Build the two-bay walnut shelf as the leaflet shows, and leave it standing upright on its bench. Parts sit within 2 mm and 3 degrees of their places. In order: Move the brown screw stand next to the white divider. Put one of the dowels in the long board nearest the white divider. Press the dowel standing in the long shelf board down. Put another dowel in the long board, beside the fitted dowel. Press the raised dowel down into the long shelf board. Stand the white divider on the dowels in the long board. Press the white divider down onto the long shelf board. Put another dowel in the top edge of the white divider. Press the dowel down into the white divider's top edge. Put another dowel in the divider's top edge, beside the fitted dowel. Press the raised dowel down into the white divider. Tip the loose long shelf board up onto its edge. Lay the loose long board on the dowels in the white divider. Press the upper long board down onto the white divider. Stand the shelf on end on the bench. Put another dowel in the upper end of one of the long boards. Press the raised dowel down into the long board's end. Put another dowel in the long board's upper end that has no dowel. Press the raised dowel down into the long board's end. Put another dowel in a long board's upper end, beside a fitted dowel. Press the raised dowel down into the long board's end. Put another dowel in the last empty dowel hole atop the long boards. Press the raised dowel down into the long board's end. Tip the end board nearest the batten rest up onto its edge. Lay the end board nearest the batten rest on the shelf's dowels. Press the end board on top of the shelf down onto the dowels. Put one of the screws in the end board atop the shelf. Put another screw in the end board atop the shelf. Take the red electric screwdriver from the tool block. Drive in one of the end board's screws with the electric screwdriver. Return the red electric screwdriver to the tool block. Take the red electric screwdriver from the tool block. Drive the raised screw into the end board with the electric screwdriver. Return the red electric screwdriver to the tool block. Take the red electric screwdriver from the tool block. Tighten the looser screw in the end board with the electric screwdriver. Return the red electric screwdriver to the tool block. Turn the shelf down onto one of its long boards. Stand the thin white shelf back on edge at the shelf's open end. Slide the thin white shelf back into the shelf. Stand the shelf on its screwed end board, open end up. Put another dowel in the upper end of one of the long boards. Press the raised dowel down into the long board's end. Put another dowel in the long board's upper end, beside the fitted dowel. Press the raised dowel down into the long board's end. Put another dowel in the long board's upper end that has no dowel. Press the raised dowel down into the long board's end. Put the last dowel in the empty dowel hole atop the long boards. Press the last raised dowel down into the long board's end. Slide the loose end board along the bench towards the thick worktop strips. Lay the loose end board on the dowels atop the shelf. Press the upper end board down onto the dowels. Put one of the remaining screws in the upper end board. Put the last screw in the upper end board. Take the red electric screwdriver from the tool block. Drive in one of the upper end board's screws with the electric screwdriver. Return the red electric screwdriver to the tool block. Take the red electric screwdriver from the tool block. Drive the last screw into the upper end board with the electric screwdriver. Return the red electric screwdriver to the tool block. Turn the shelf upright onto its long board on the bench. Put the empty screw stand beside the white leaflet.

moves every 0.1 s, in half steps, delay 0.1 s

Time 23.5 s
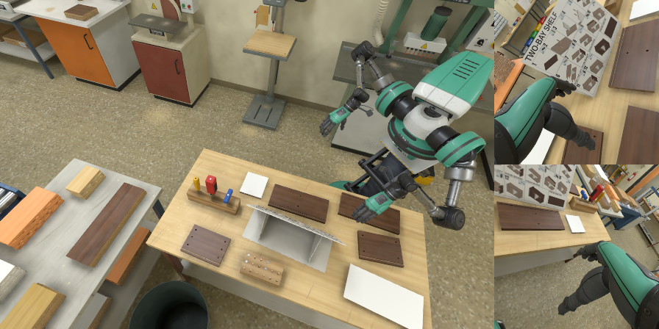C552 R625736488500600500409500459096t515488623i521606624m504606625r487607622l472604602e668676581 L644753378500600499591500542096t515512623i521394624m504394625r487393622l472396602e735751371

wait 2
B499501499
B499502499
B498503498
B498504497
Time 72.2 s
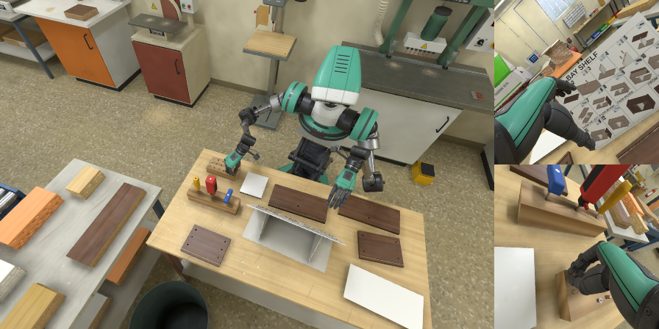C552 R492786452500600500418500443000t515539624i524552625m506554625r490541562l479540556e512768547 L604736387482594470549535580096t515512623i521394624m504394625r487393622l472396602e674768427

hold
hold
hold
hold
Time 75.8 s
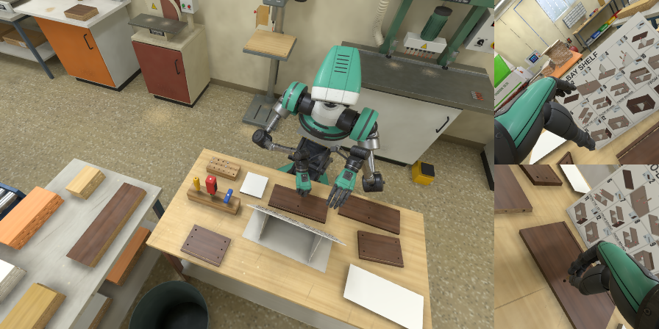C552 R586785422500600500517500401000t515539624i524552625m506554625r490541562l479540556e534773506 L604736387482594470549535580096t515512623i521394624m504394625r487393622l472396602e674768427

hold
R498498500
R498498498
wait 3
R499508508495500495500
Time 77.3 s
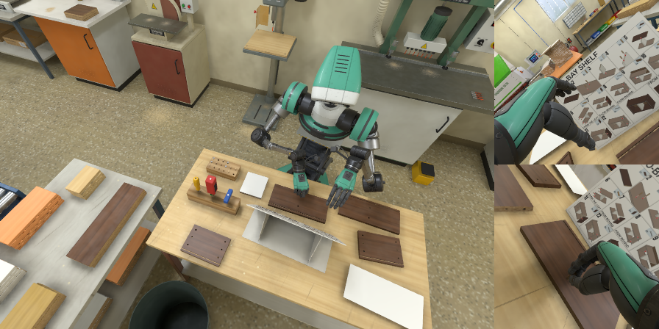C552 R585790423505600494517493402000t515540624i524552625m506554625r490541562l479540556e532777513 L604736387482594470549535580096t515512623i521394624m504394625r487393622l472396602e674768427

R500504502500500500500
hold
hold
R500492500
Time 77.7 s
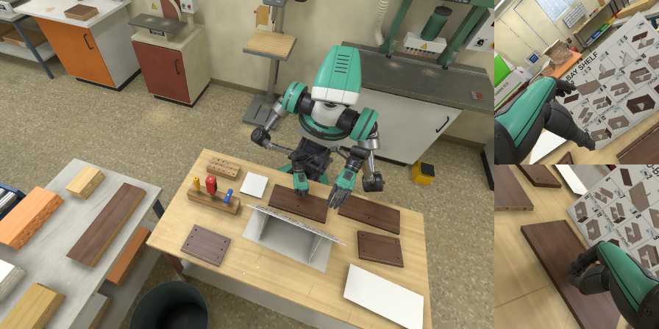C552 R585790423505600494517493402000t515540623i524552625m506554625r490541562l479540556e532777513 L604736387482594470549535580096t515512623i521394624m504394625r487393622l472396602e674768427

R500482500
R500476500
R500478500
R500486500
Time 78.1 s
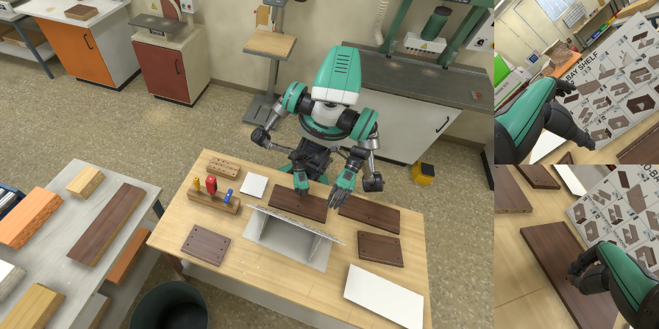C552 R585787423505600494517493402000t515540623i524552625m506554625r490541562l479540556e532776511 L604736387482594470549535580096t515512623i521394624m504394625r487393622l472396602e674768427

hold
hold
R500508502494500501500
R501518504487500504500
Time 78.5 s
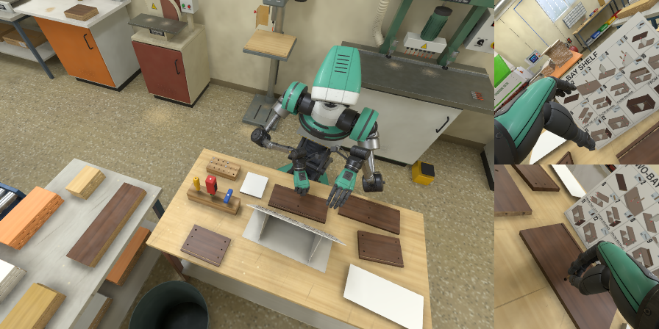C552 R585786423505600494517493402000t515540623i524552625m506554625r490541562l479540556e532776512 L604736387482594470549535580096t515512623i521394624m504394625r487393622l472396602e674768427

R501520504485500504500
R500518502490500503500
R498514498
R499512496498500500500
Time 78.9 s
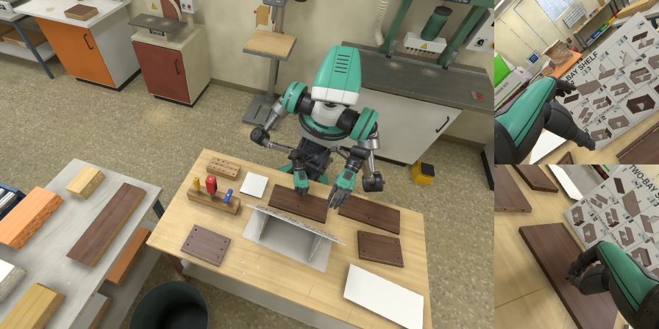C552 R585790423502599485517485403000t515540623i524552625m506554625r490541562l479540556e531779516 L604736387482594470549535580096t515512623i521394624m504394625r487393622l472396602e674768427

R498510498
R500508500
hold
R498506500
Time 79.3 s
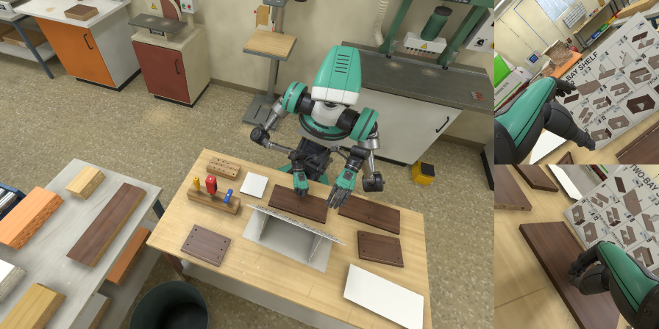C552 R585791423503599484517484403000t515540624i524552625m506553625r490541562l479540556e531779517 L604736387482594470549535580096t515512623i521394624m504394625r487393622l472396602e674768427

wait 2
R500502500t501503500r500500499
Rt501501500i500501500m500501500r499500500
Rt501496500i500506500m500505500r500500502l500500502
Rt500493500i501509500m500508501r500500502l500499503
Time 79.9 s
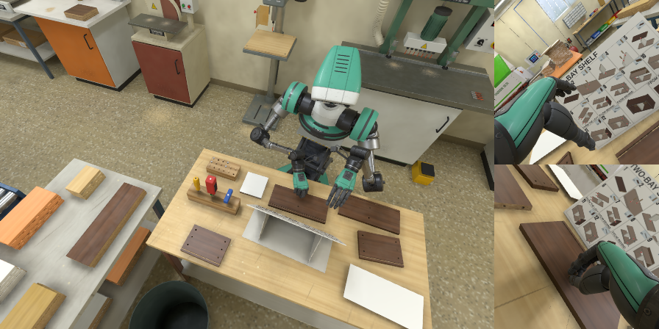C552 R585792423503599484517484403000t515539624i524552625m506554625r490541562l479540556e531780517 L604736387482594470549535580096t515512623i521394624m504394625r487393622l472396602e674768427

Rt500492500i501509500m500508501r500500502
Rt500495500i500506500r500500502
Ri499502500l500500501
hold
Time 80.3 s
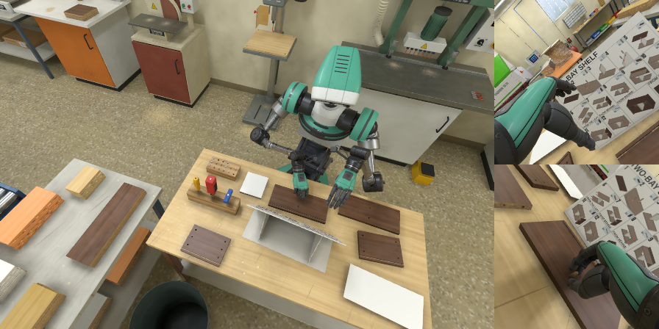C552 R585792423503599485517484403016t515532624i524562625m506562625r490541565l479539559e531780517 L604736387482594470549535580096t515512623i521394624m504394625r487393622l472396602e674768427

hold
Rm500499500
R500496500r500499501
R500484500
R500470502
R495470507
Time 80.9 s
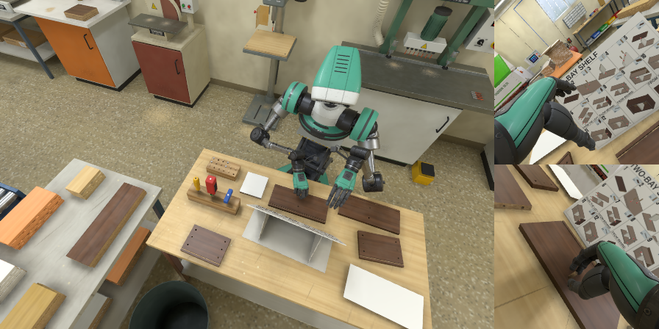C552 R585790423503599485517484403015t515532624i524562625m506562625r490540566l479539560e531779516 L604736387482594470549535580096t515512623i521394624m504394625r487393622l472396602e674768427

R488478515
R488494515
R492510513
R495520505
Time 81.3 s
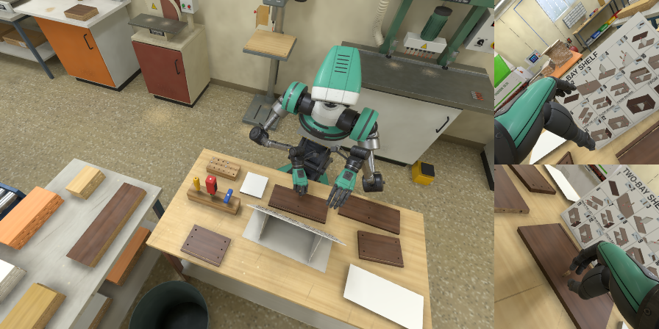C552 R583787425503599485517484403015t515532624i524562625m506562625r490540567l479539560e529778518 L604736387482594470549535580096t515512623i521394624m504394625r487393622l472396602e674768427

R498522500
R498526500
R498528500
R498530500i500501501
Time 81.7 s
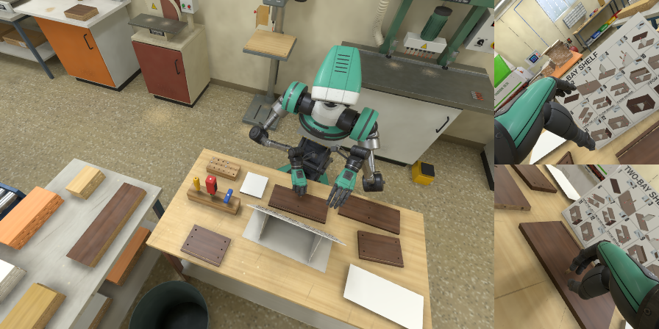C552 R583789425503599483517483403015t515532624i524561625m506561625r490540567l479539560e529779520 L604736387482594470549535580096t515512623i521394624m504394625r487393622l472396602e674768427

R498530500
R498528500
Ri500502502
Ri501503502
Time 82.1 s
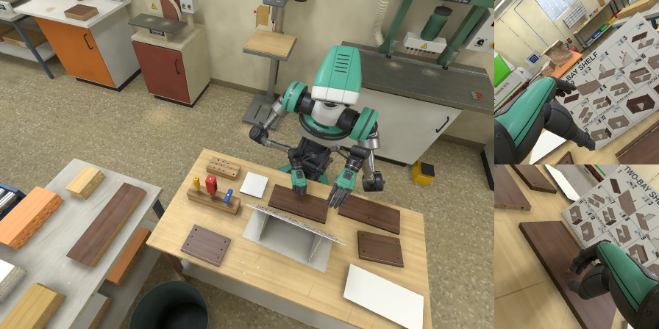C552 R583790425504598482517482403014t515532624i523560625m506561625r490540567l479539560e529780520 L604736387482594470549535580096t515512623i521394624m504394625r487393622l472396602e674768427

hold
R496524499i501504502
R496502501
R489478505506504503500i501505502
R460464513506514501500
R426460526504526499500i500499500e469478520
